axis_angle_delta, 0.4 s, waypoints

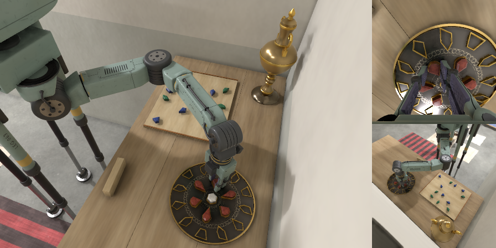R 782 69 29, 0 0 -100, 88 -48 0, 29. Base. Camera 862 -341 794, -28 59 -76, 90 43 0

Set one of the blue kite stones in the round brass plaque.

position: 0.0 0.0 0.6; gripper: 4.0
